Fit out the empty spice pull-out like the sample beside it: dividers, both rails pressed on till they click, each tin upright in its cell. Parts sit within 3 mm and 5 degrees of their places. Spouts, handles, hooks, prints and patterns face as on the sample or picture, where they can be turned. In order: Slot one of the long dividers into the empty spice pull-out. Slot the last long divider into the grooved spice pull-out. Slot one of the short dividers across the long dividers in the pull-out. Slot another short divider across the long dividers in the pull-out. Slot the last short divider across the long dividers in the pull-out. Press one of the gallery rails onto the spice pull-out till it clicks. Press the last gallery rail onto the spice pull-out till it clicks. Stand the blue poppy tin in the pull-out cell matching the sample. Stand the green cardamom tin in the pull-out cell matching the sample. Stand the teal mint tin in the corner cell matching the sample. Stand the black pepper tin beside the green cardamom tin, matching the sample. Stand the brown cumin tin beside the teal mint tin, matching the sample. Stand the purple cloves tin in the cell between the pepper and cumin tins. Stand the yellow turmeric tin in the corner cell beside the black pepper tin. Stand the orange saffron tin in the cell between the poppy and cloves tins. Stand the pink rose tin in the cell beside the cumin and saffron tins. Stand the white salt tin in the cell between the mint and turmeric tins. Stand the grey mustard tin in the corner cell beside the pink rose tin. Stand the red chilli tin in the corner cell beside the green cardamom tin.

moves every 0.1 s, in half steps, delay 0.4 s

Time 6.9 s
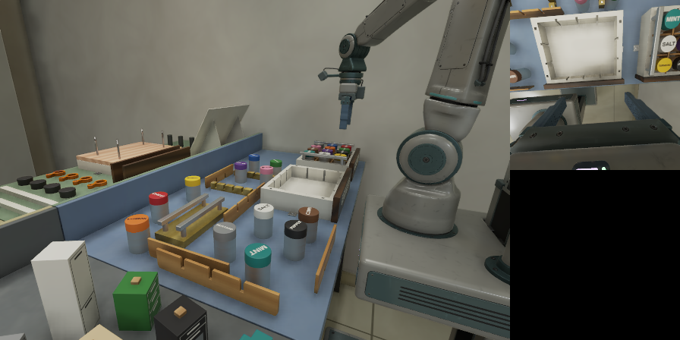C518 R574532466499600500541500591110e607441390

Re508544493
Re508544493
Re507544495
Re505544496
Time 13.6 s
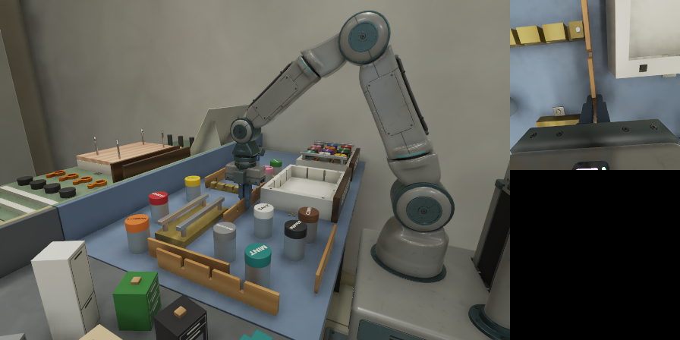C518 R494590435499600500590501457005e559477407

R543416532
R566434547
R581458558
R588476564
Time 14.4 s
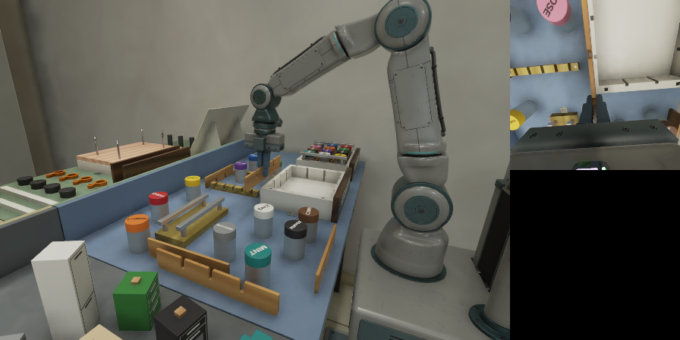C518 R510567446498600500590501457005e576471403

R564518547
R541526531
R519522514
R506512504
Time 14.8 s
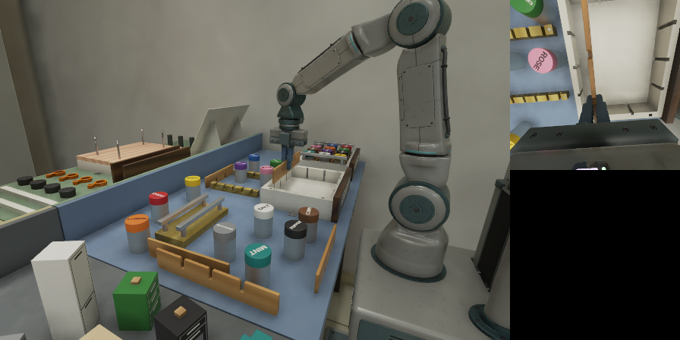C518 R529567461498600500590502457005e584469402

hold
hold
hold
R502508499
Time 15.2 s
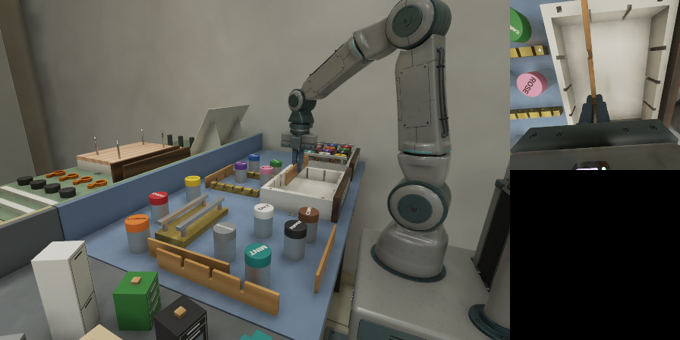C518 R537571466499600500590501457005e584469404

R503518501
R503520501499500498500
R501516502
R500514500
R500512500
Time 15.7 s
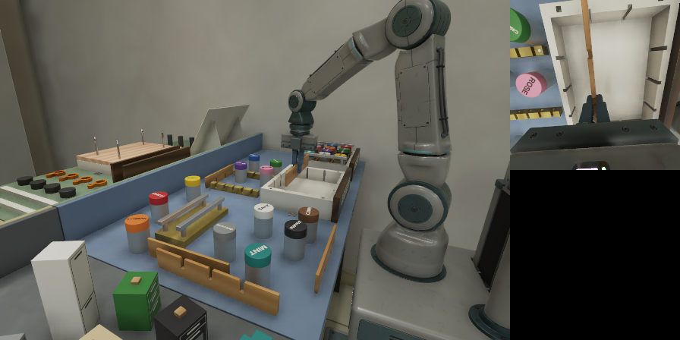C518 R537572466499600500590501457005e584470404

R500508500
hold
hold
hold
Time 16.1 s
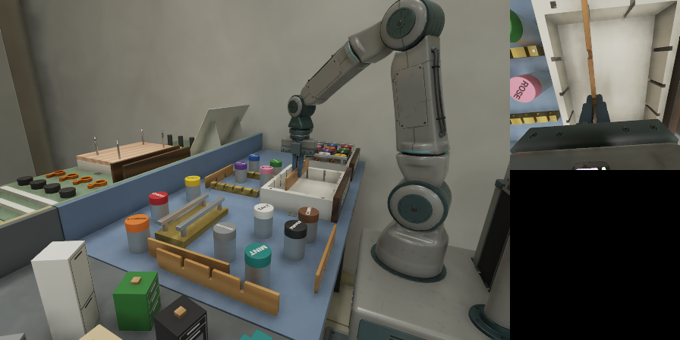C518 R538576467500600500590500457005e582470406

R500512500
R500528500
R500540500
R501544502
R501540502498500501500
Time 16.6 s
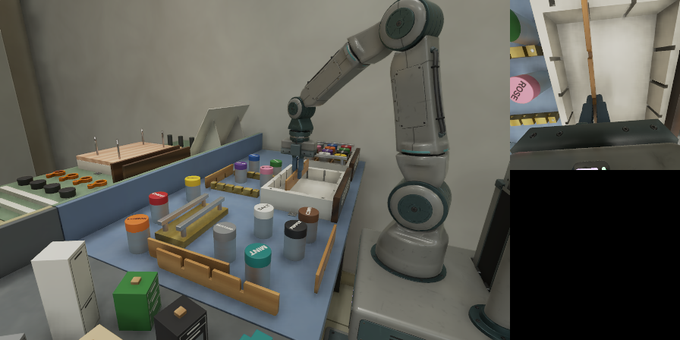C518 R538576466500600501590500457005e582470406

R501540502
R500530500
hold
hold
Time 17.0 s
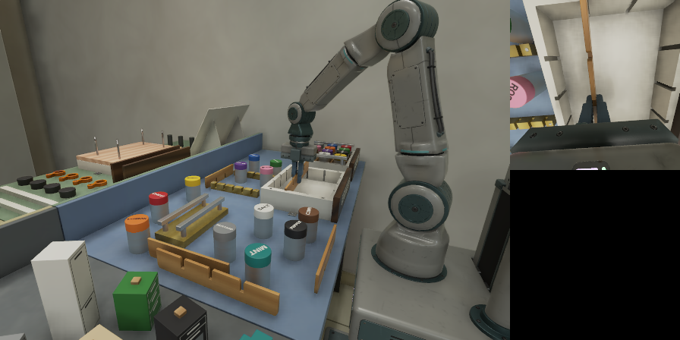C518 R538581466500600501590501457006e580471408

R500510500
R500500500
R499492498494500502500
R497486499489500504500
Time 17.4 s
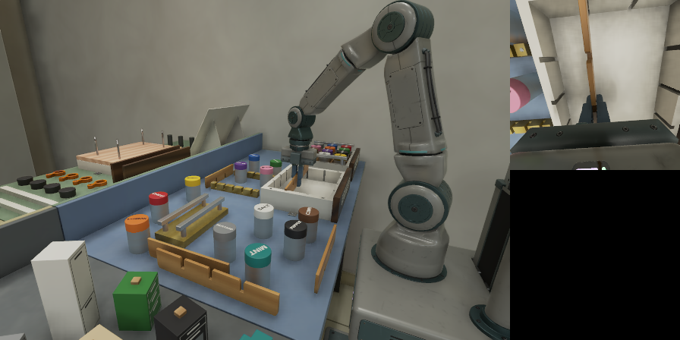C518 R538583467499600501590501457005e579471409

R497482499488500507500
R499482498488500507500
hold
R500496500
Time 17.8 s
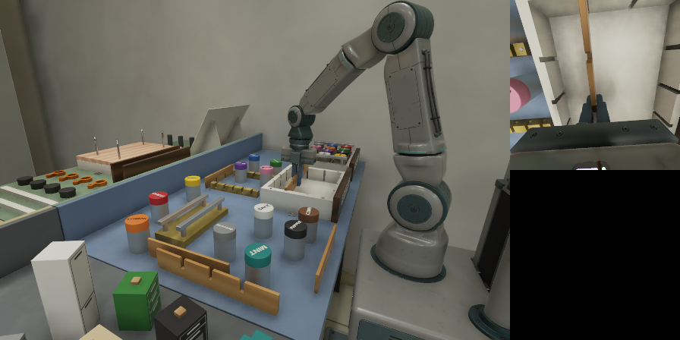C518 R538583466499600498590501457005e579471409

hold
hold
R500502500498500501500
R499508498
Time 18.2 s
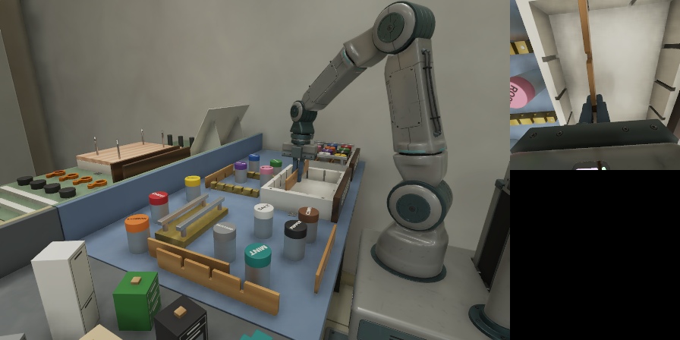C518 R538580466495600492590501457005e580471410

R500512500498500501500
R500514500
R500510500
hold
hold
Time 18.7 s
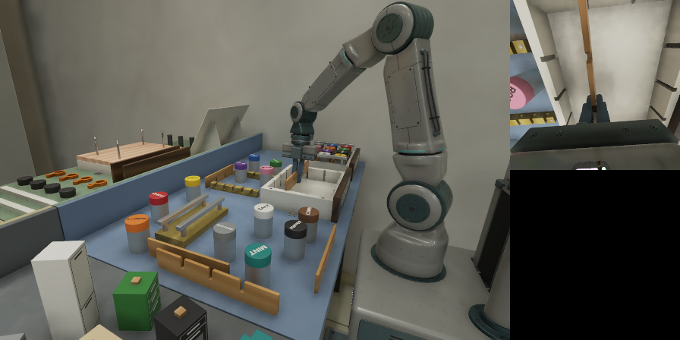C518 R537581466495599491590501457005e580471410

hold
R500512500
R500524500
R498530501
R500528500
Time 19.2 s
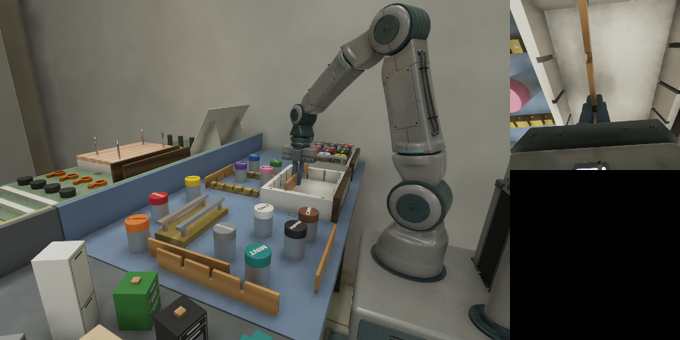C518 R537582466494599490590501457005e579472411

R500520500
R500512500
hold
hold
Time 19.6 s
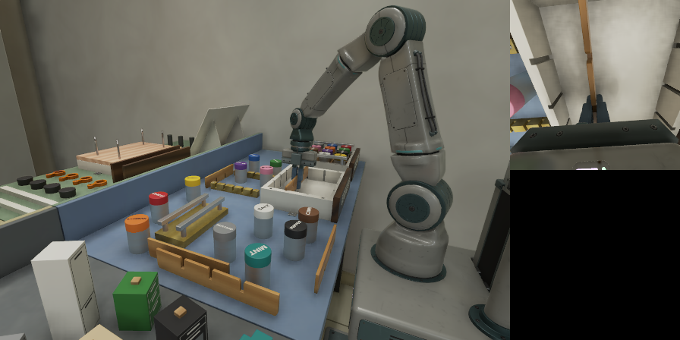C518 R538587466494599490590501457005e577472413

R498504501
R498502501500500500513
R500500500
hold
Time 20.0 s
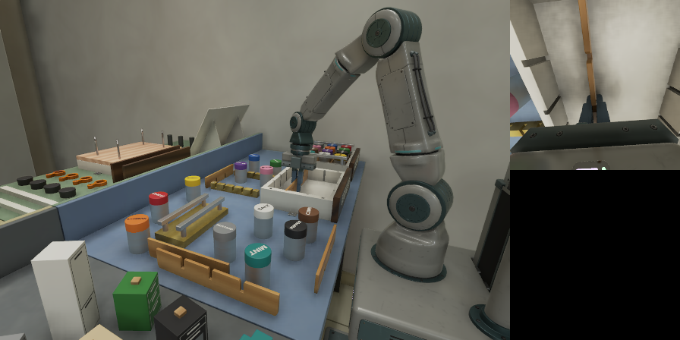C518 R538589466495599491590501457005e576473414

hold
hold
hold
R500484500
R500462500
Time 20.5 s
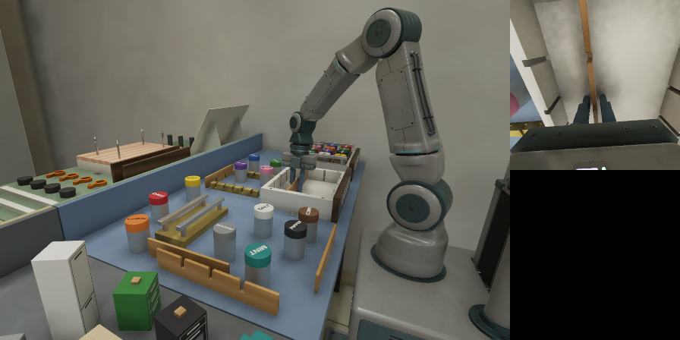C518 R537589466495599491590501457018e576473414

R500434500
R499416496
R492422480499490498500
R480440456499480498500
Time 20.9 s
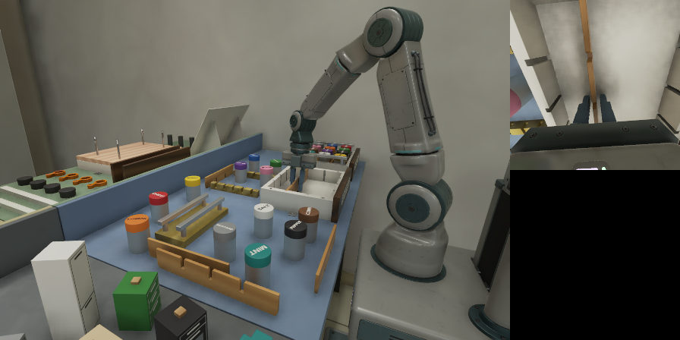C518 R537586466495599491590501457018e576473413

R467462429502470499500
R460478411504466499500
R459492402504462499500
R457498403502462499500
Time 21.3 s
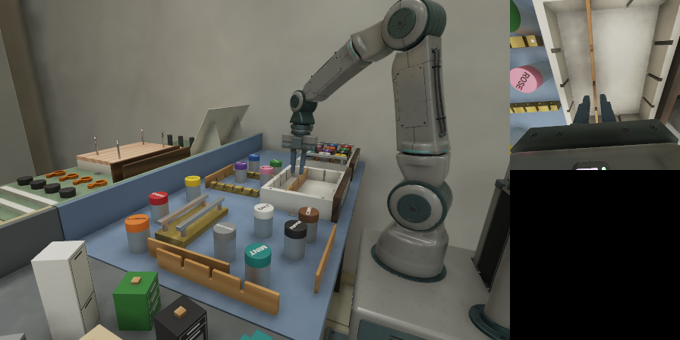C518 R536570463495599490592501461018e583470406

R457500403502462499500
R454500402502462499503
R454500402503462501500
R455500404501462502500
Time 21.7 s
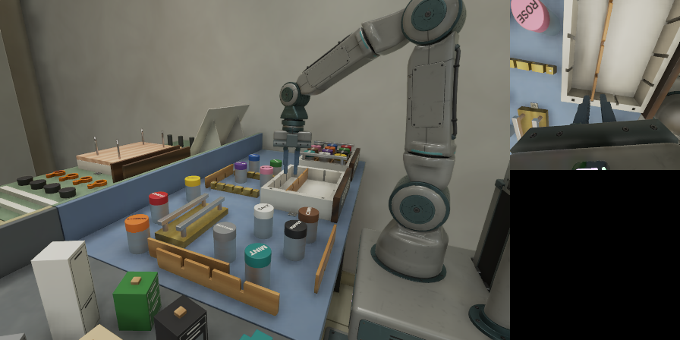C518 R528566444498600492599500486018e589468398

R457500403501462502500
R454500402503462501504
R454500402503462501500
R455500404500462500500
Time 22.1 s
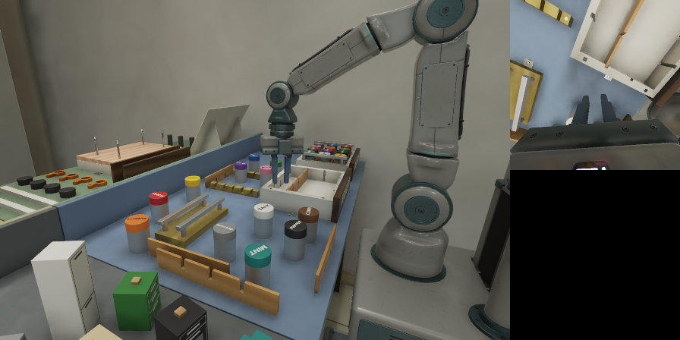C518 R518566423501600494599500515021e590468394

R455500404501462502500
R454500402501462502500
R454500402501462502500
R453500405501462502500
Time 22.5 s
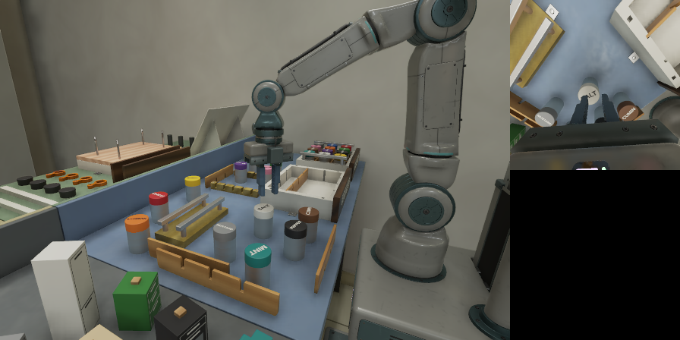C518 R508566401502600496591500542025e587468393

R455500404501462504500
R454500402501462504500
R454502402501462504500
R456506408501464502500
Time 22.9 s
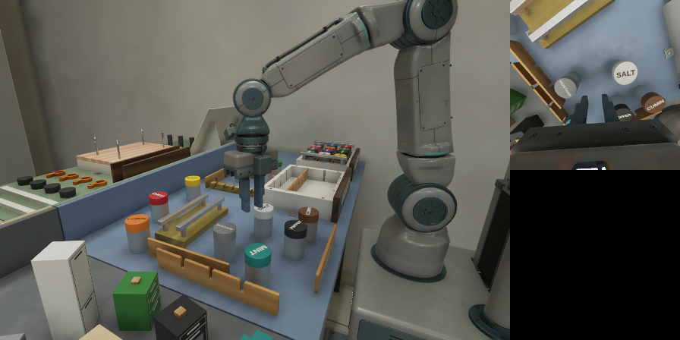C518 R498566380502600498575500566025e578470392

R467518429501476502500
R477528453499488503500
R489524478
R498514494
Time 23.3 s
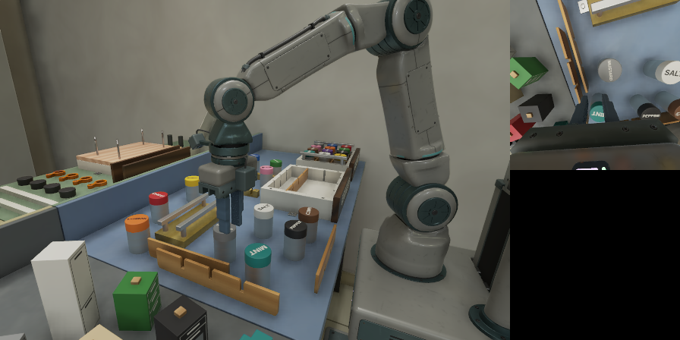C518 R488567359500600500553500585025e566473389

R500506500500500500500
hold
hold
hold
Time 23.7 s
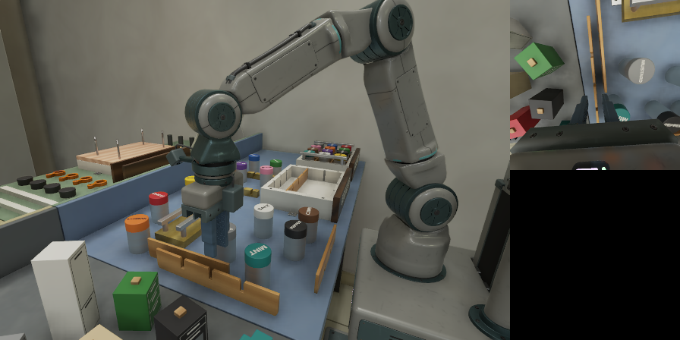C518 R484571350499600500546501589025e557476387

hold
R513504495
R525512488500500500494
R534530482
R534548482500502500500
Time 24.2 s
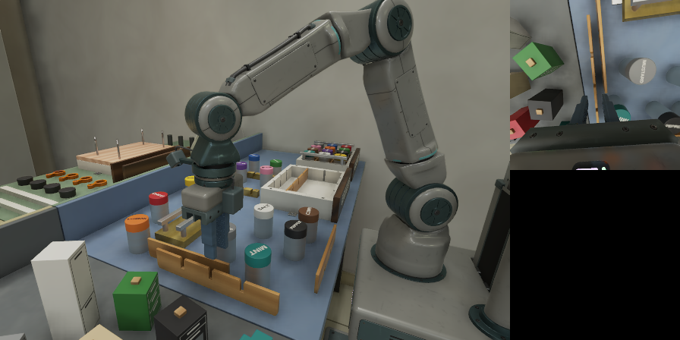C518 R484572350500600500546500589025e557477387

R523562488
R509564494
R500552500
R500532500
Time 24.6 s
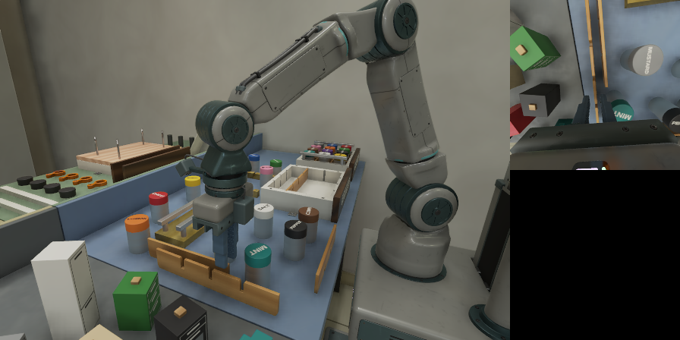C518 R489576348499600500546500589019e558476386

R500514500
hold
hold
R502498499500500500481
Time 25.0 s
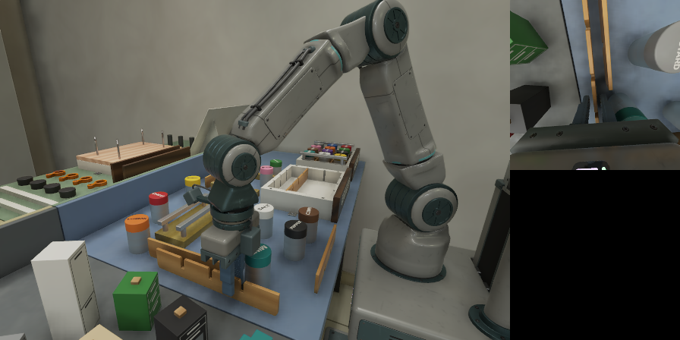C518 R491589347500600500547500588019e554478384

hold
R500500500
hold
hold
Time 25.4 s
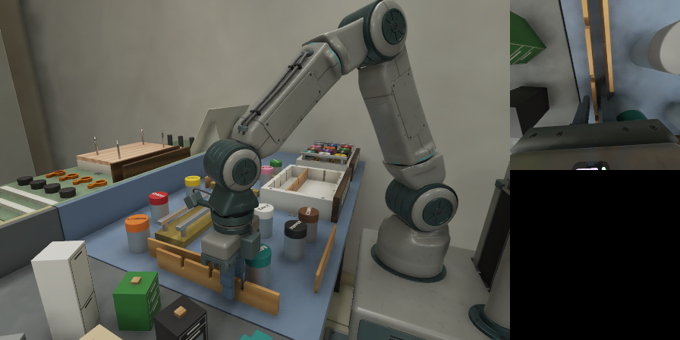C518 R491590347499600500547500588018e553479384

hold
R501484502
R501466502
R500436500
R501412504500502500500
R512408519500512500500
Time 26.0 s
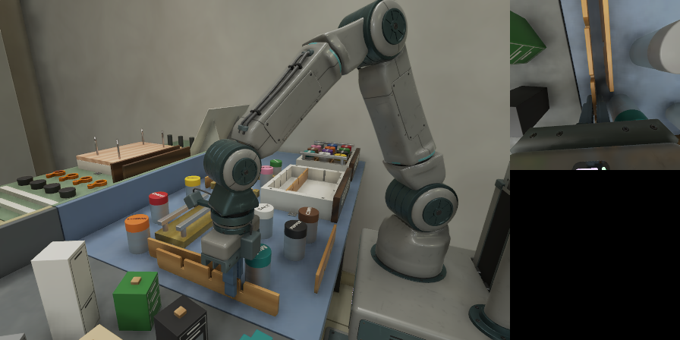C518 R492590346500600500547500588005e553479384

R522420539500524500500
R534440564500532500500
R544458582500536500500
R550474588500538500500
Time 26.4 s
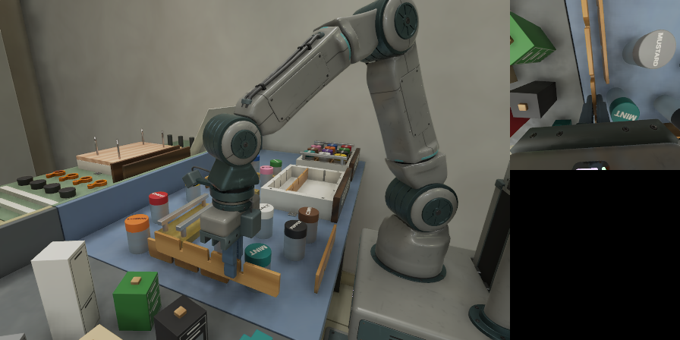C518 R492577347499600500547500588005e560475385

R551486589502538499500
R550494592502538499500
R551496594501538497500
R551498594499536498500
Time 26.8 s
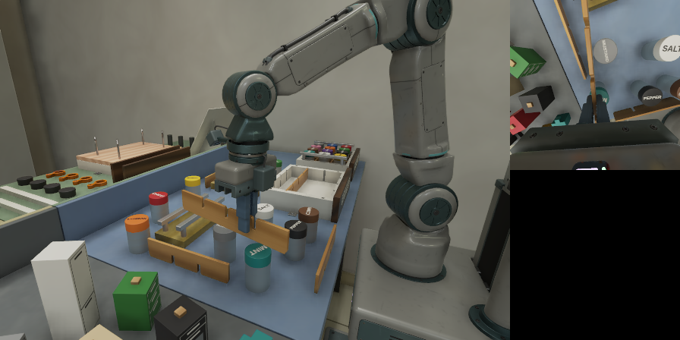C518 R498563359499600499565501576005e576470388

R552500591500536500500
R552500591502538499500
R550500592502538499500
R551500594502538499500
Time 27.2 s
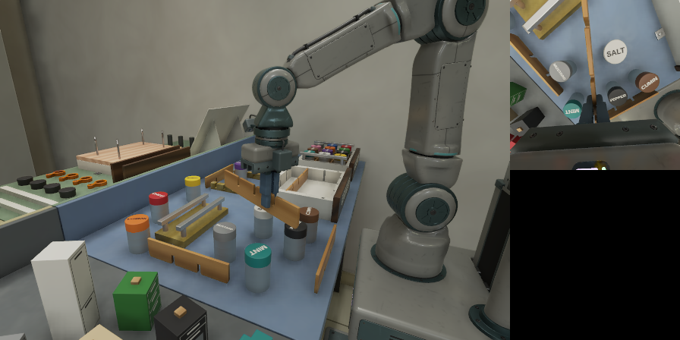C518 R509561379499600500584501554005e591468389

R551500594502538499500
R550500592502536499500
R550500592500536500500
R552498591500538500500
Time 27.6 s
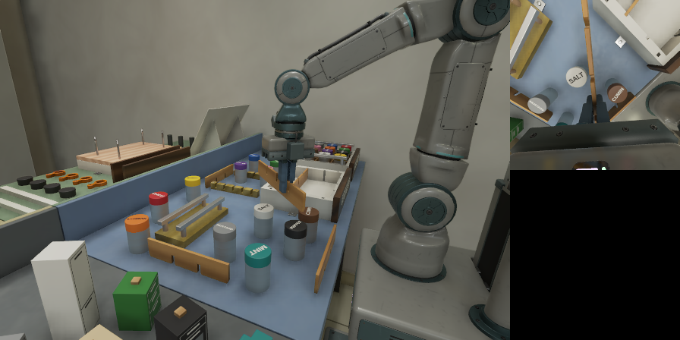C518 R520561399499600499596501529005e602468389

R550500592502538499500
R550504592502538499500
R548508593502538499500
R546520587500536500500
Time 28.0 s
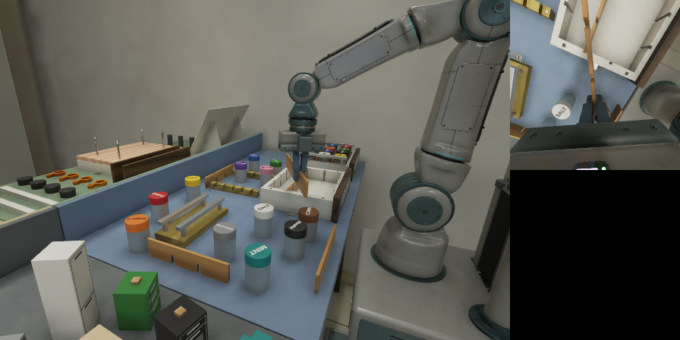C518 R531561419499600500600501502005e607468387

R542532578500532500500
R528542553502522499500
R514542529502512499500
R504530509
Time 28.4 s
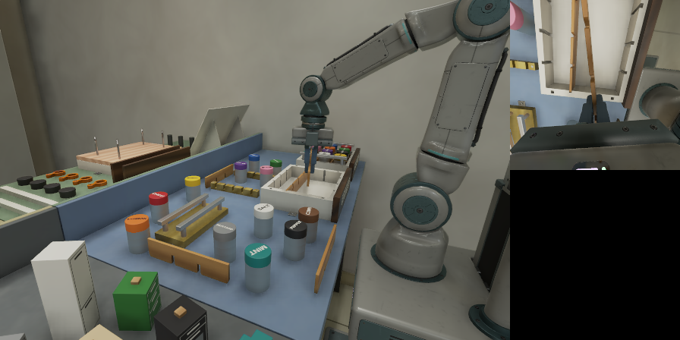C518 R542562439499600500596501473005e606468388

R501514502
R500504500
hold
hold
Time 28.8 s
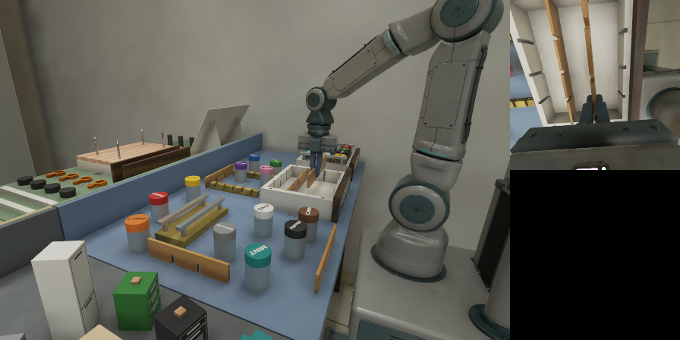C518 R549570451500600500590500457005e599468392

hold
R498506501
R498510501
R497512499
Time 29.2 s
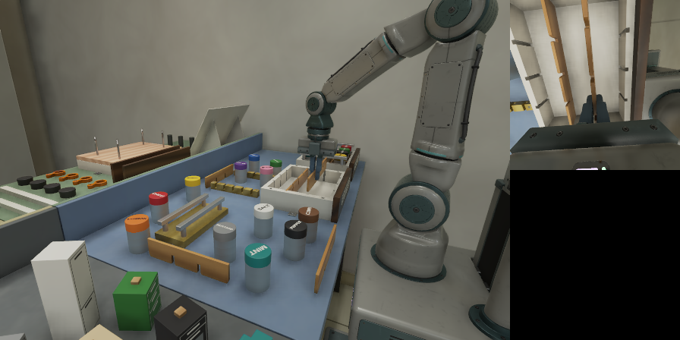C518 R549572451500600500590500457005e598468393

R499512498
R500514500
R500516500
R499512498502498499500
hold
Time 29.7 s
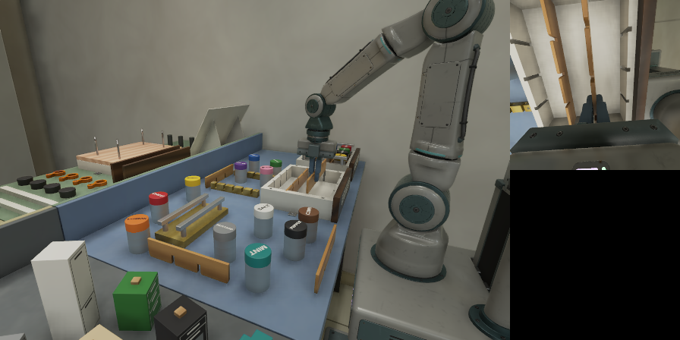C518 R549574451500600500590501457005e597468394

hold
R501496502505500496500
R503490501509500494500
R503486501509498496500
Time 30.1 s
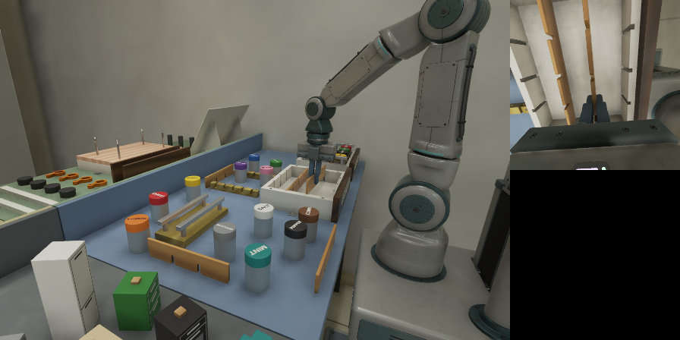C518 R549576452499600499590501457005e596468395

R503490501507498497500
R500494500
R498498501
hold
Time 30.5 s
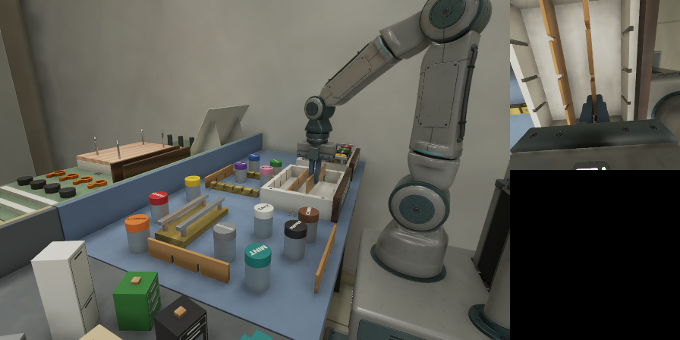C518 R549575452501600502590500457005e597468394

hold
R500506500504498499500
R499510498506498498500
R499512498
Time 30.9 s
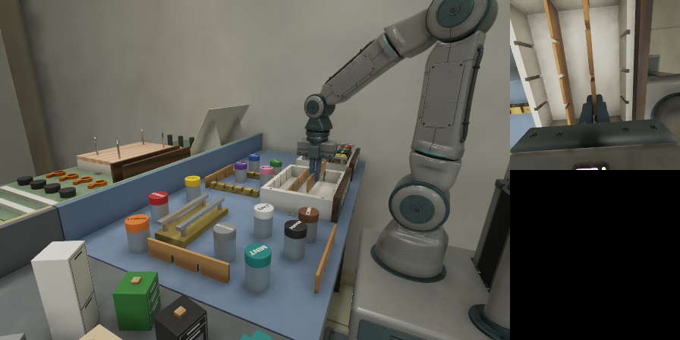C518 R549573452502600506590501457005e598468393

R500512500502500499500
R500508500
hold
hold
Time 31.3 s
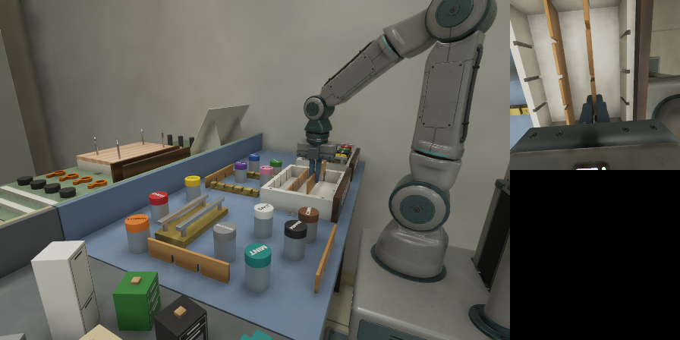C518 R549574452503600508590500457005e598468393

hold
R500512500
R500524500
R500534500
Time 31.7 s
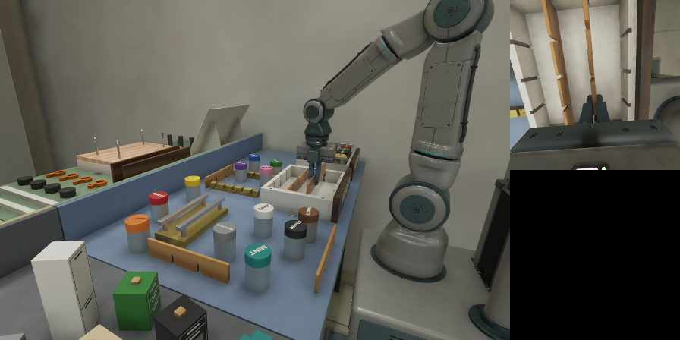C518 R549576452504600509590500457005e597468393

R500536500
R500530500
R500518500
hold
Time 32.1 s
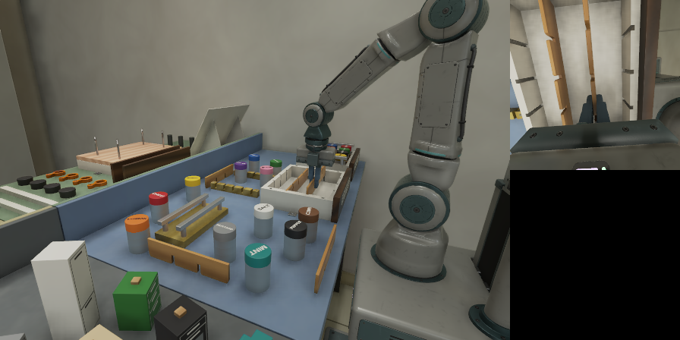C518 R549580452504600508590500457005e596468394

hold
hold
R500500500500500500513
hold
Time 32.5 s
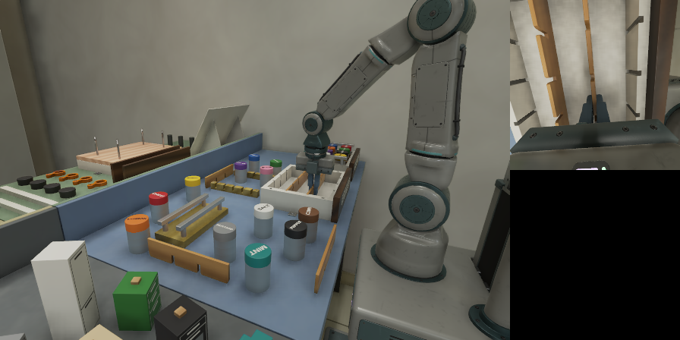C518 R549585452504600509590500457005e592468397

hold
hold
hold
hold
R500484500
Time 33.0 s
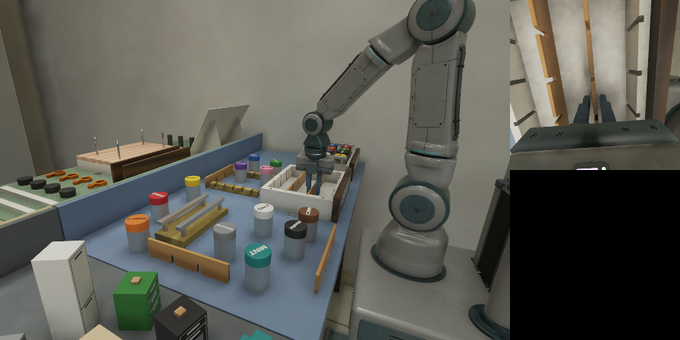C518 R549585452504600509590500457018e592468397

R500466500
R499442498
R500428494
R495432472
R491450445
R487470419498500501500
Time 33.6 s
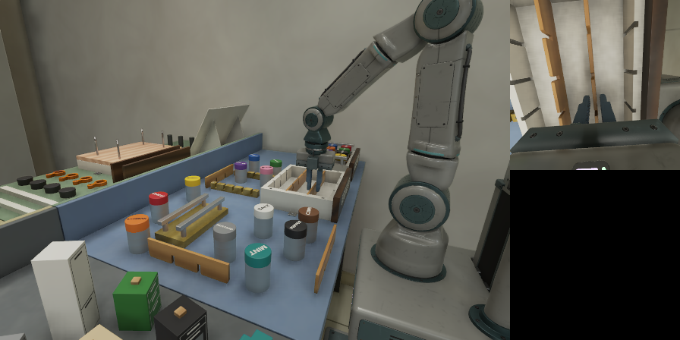C518 R549580452504600509590500457018e594468396

R487486402496500501500
R485496394
R483500393496500501504
R483502393
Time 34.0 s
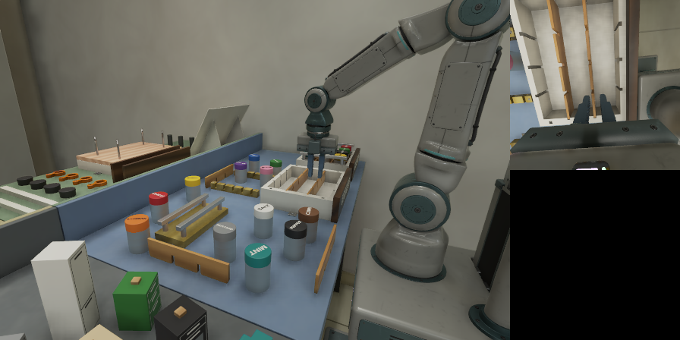C518 R547567443503600508590501457018e604468388

R483502393496500501503
R483502393494500502500
R483500393
R483500393494500502500
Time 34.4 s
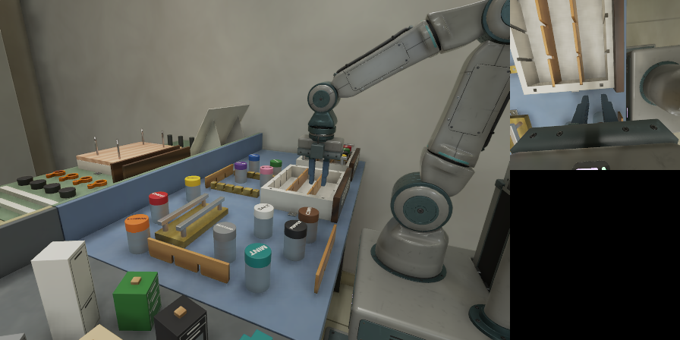C518 R544566421502600506591501457022e614470382

R482502391
R482502391496500501500
R480502392494500502500
R481504393
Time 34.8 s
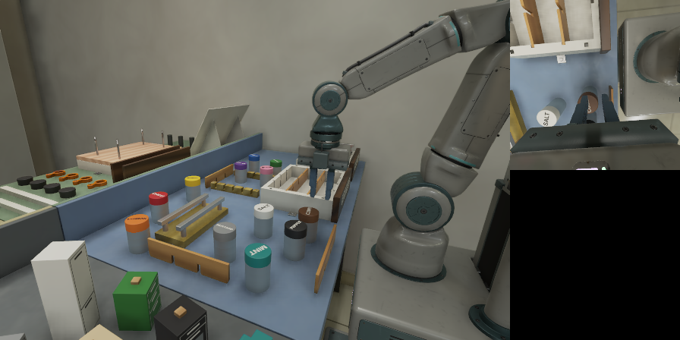C518 R540566397501600504591501458025e619471379

R481508400494500502500
R487520424
R491528452
R496524478
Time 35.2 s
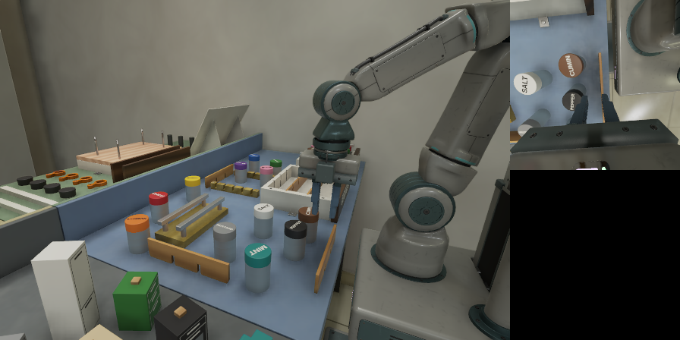C518 R537566374500600502591501458025e617471380

R497516493
hold
hold
hold
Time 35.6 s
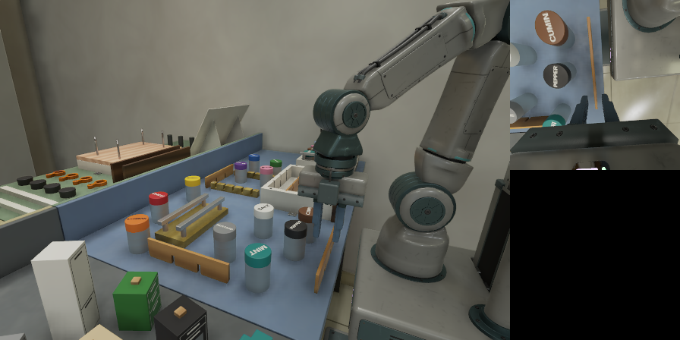C518 R535570360500600501591501458025e610469381

R498510501
R497522499
R497542499
R497558499
